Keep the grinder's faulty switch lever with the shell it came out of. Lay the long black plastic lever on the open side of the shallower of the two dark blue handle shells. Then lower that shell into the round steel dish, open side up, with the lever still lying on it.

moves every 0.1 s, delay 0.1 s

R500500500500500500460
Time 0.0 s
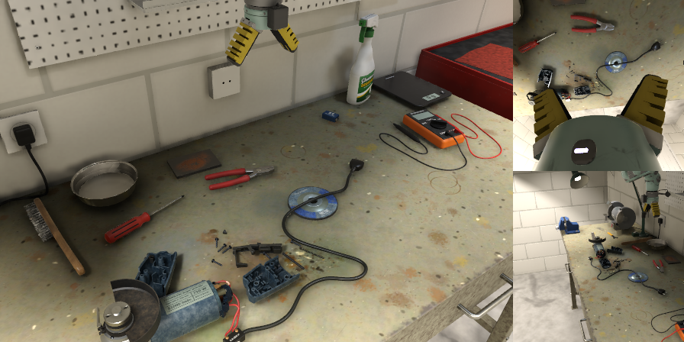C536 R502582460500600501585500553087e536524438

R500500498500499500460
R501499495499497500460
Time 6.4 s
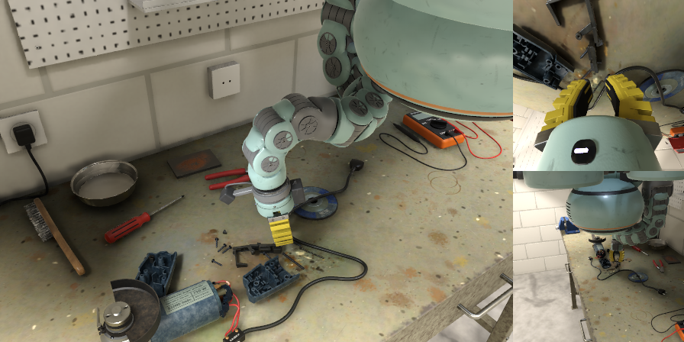C536 R510652412521598502494500600021e537598423

R500501500
hold
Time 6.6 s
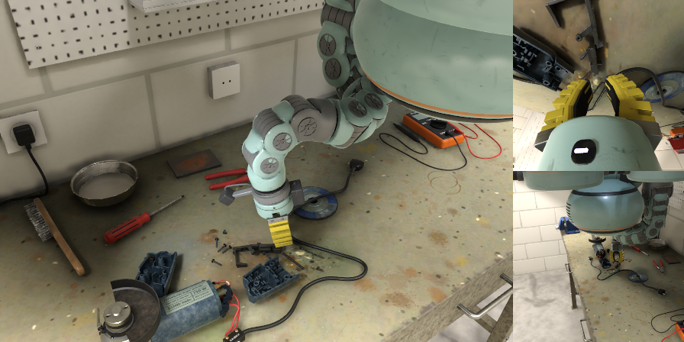C536 R510652412521598501494500600021e537598423

hold
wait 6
R500501500
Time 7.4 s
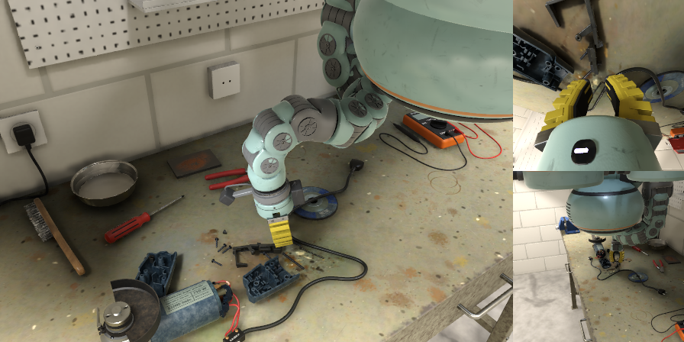C536 R510652412521598502494500600021e537598423

R502505499
R504511499499500500500
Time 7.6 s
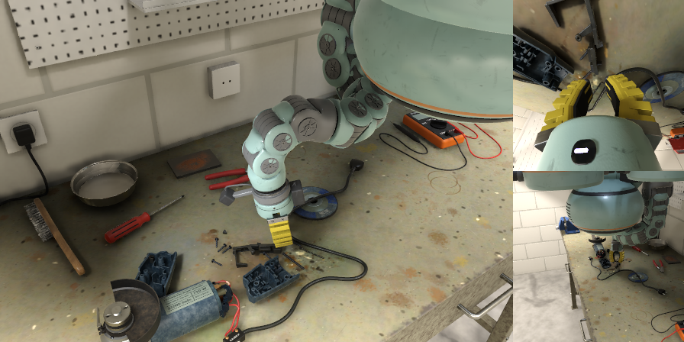C536 R510653412521598501494500600021e538598424

R504515500
R503516500
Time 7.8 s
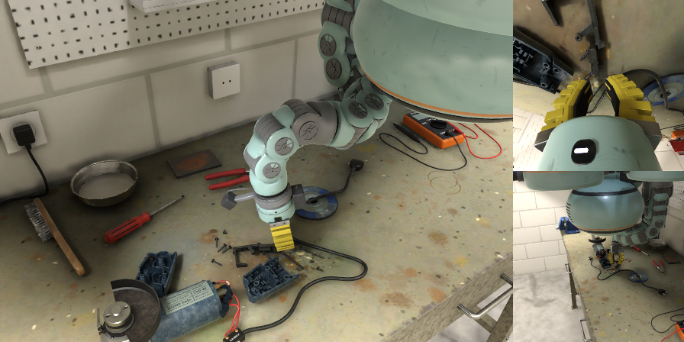C536 R511656412521598501494500600021e538600424

R501515500
R500513500
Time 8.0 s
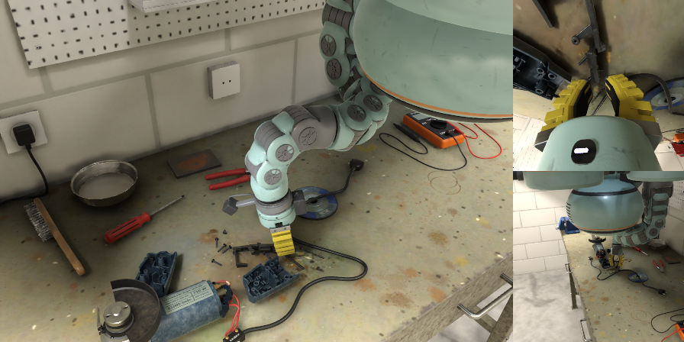C536 R512659412521598501494500600021e538601425

R499507500
hold
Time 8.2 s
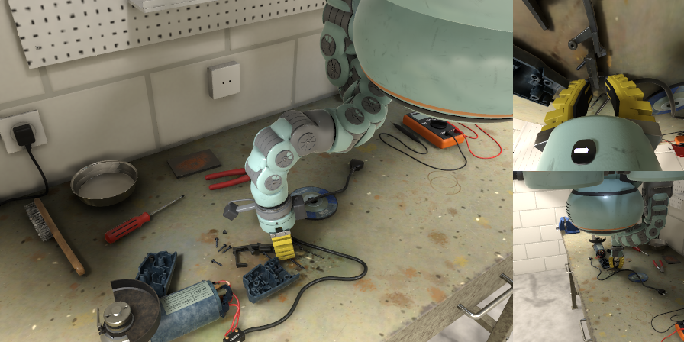C536 R511661412521598501494500600021e538602425

R500500500
R500500500500500500487
hold
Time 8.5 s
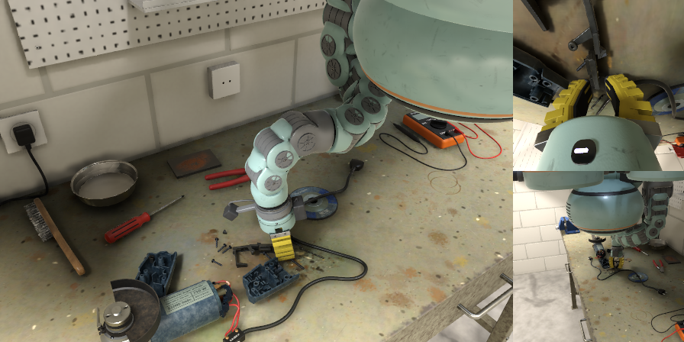C536 R511661412521598501494500600021e538602425

hold
hold
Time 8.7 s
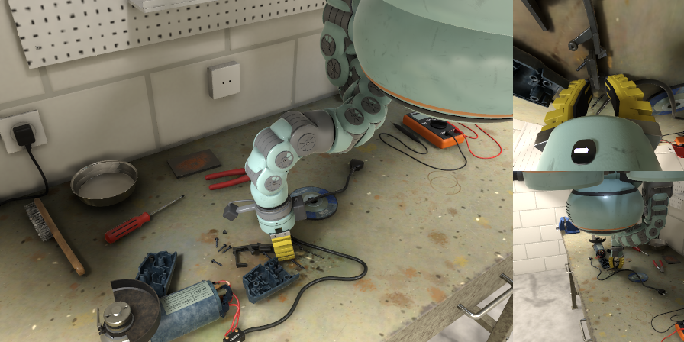C536 R511661412521598501494500600019e538602425

hold
hold
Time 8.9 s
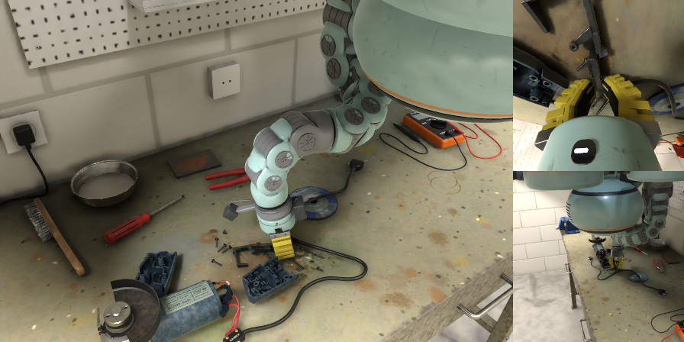C536 R511661412521598501494500600011e538602425

hold
hold
R500498500500500500497
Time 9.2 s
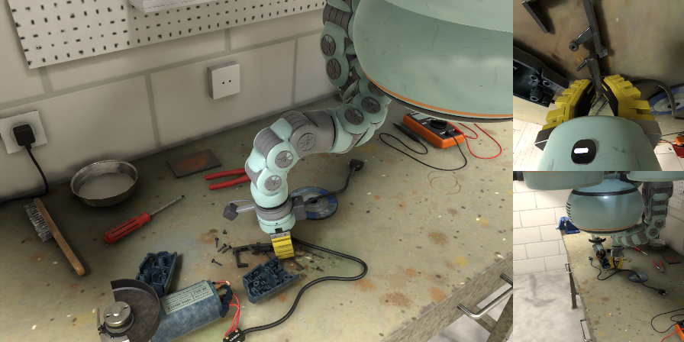C536 R511661412521598501494500600011e538602425

R500493500500500500505
R500487500
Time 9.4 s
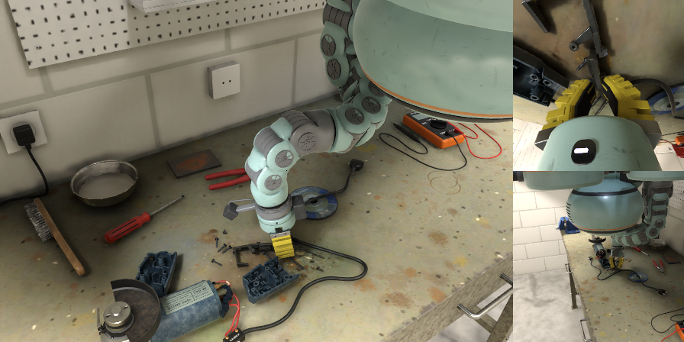C536 R511659412521598501494501600010e538602425

R500482500
R501481500
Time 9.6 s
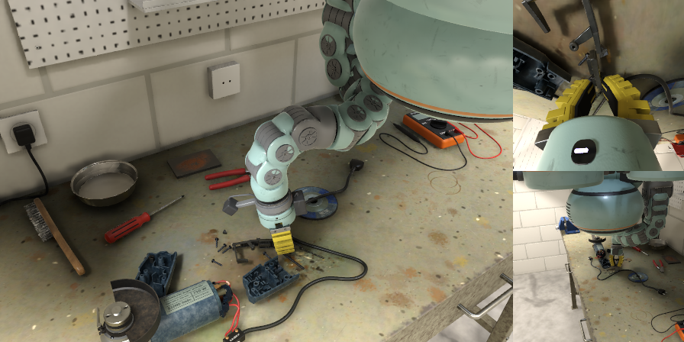C536 R511656412521598500495501600010e538600424

R501485500
R500491501
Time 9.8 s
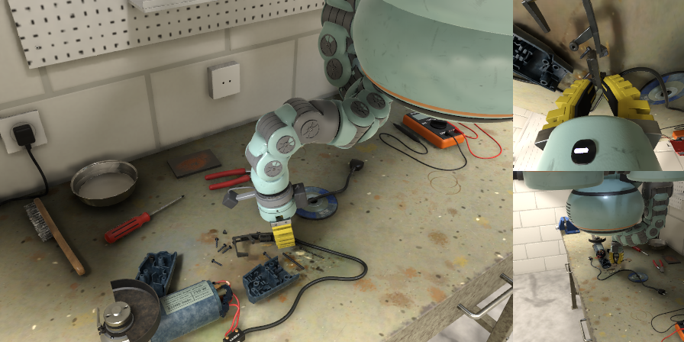C536 R511652412521598500495501600010e539598424

R500497501
hold
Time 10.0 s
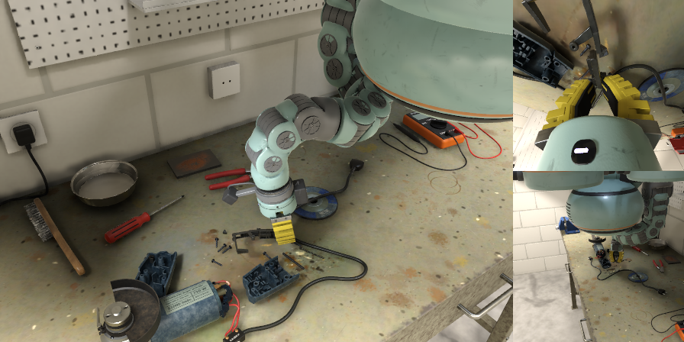C536 R511651412521598501494500600010e539597423

hold
hold
R500500496500498500500
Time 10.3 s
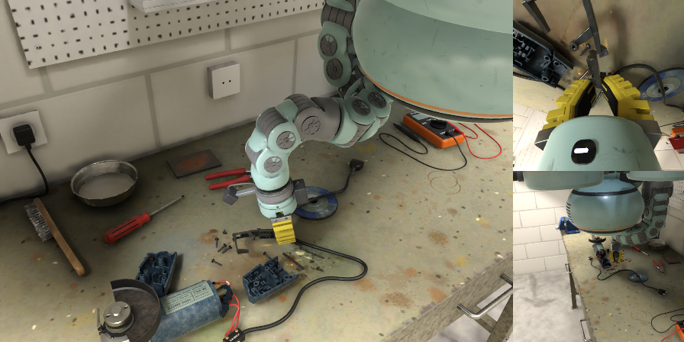C536 R511651412521598501494500600010e539598423

R501500492500496501500
R502499486500494501500
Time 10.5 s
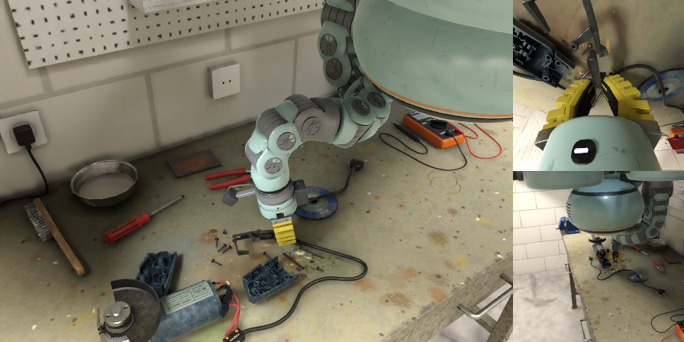C536 R512651410520598502491500600010e539597423

R503499481500491500500
R503499476499489500500
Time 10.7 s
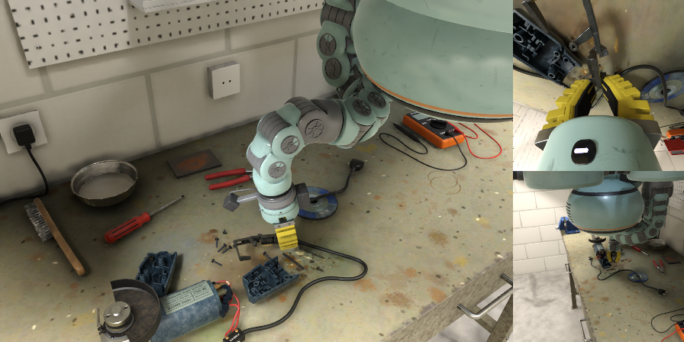C536 R512651406520598503485500599010e538597421

R504500475499488501500
R504501478500490501500
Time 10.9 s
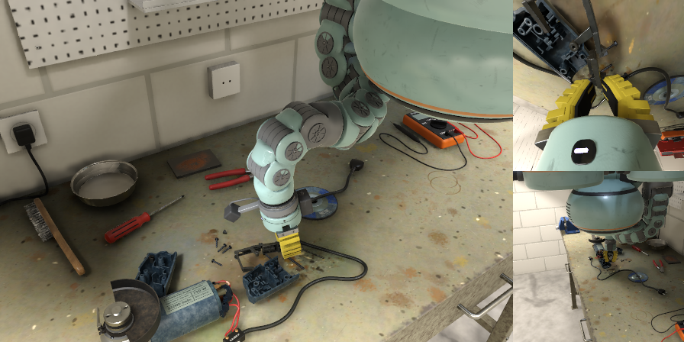C536 R513651399519598505474500597010e537596419

R502501483500492500500
R501504489499495500500
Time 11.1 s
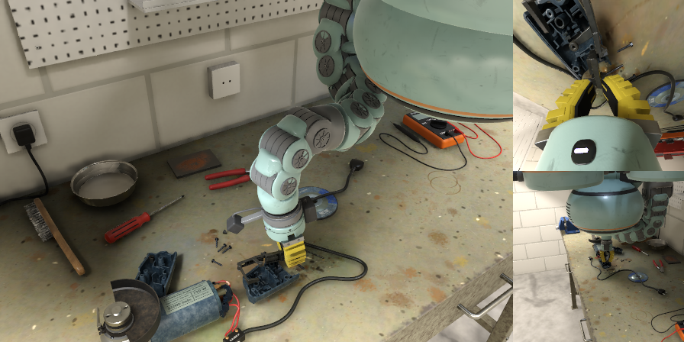C536 R513652397519598506470500595010e535596418

R501507494499498500500
R501508498
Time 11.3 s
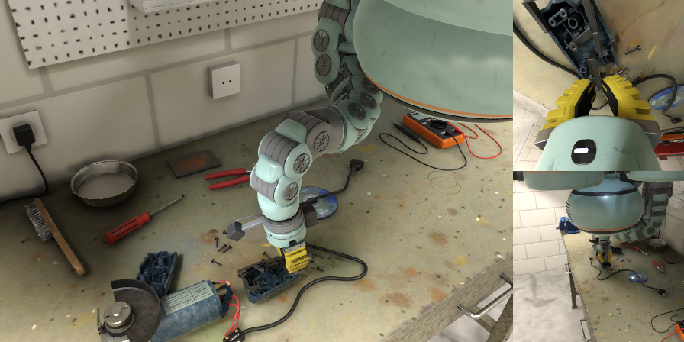C536 R514653395519598506468500595010e535596417

R500507500500500500516
R500505501
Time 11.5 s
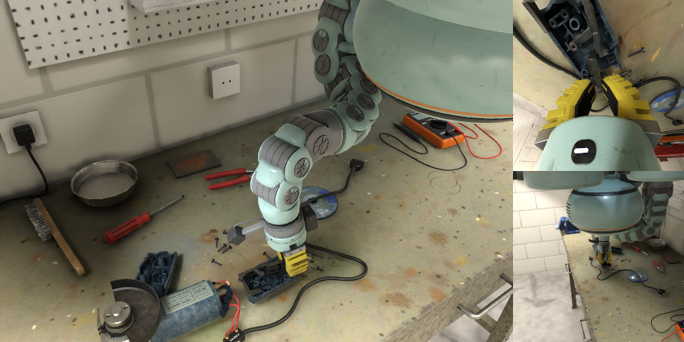C536 R513655395519598506468500595010e534597418

hold
hold
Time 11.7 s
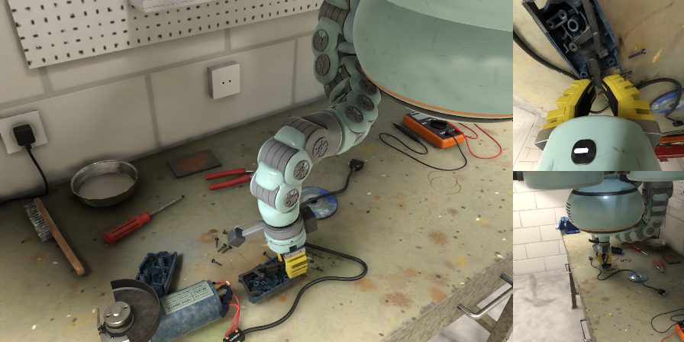C536 R513655395519598506468500595019e534598418

R500500500
hold
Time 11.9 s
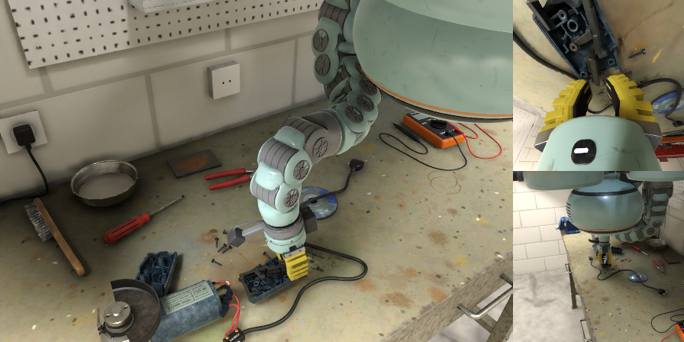C536 R513655395519598506468500595026e534598418

R500499500500500500540
R500494500500500500540
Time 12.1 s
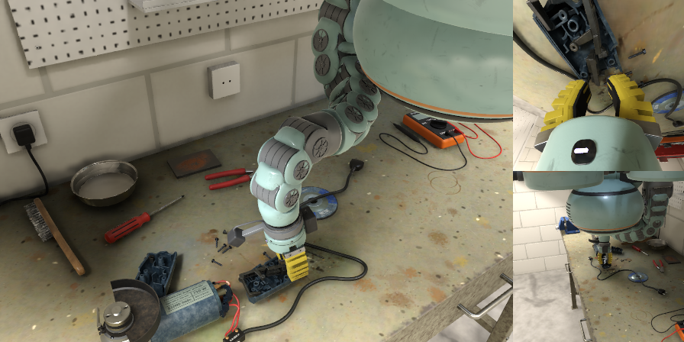C536 R513655395519598506468500595039e534597418

R500489500500499500540
R499487499499499501500
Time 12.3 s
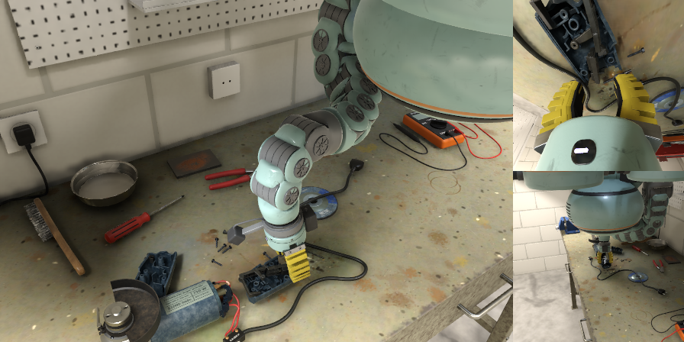C536 R513652395518598506467500594056e535596417

R498488499499499503500
R497493498498498506500e509501500
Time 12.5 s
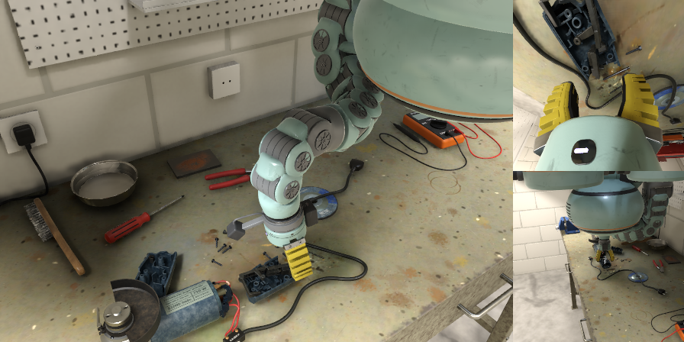C536 R513649395515599505466500594073e536595417

R495498497497496509500e513507503
R493500497495495511500e515505504
